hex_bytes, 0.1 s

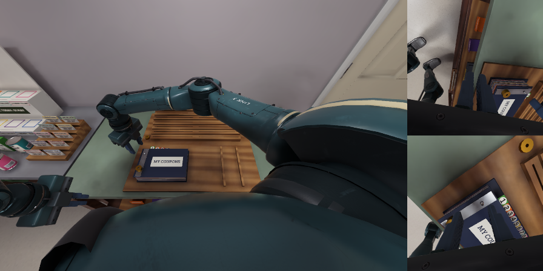R -287 475 353, 0 100 0, 36 0 93, 40. L -378 456 133, 9 96 27, 0 -27 96, 7. Base. Head -35 49. Camera 608, 0 75 66, 100 0 0

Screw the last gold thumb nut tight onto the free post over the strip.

82A86F7EB8007FE693A1E800800800800800800EC2800800800800800
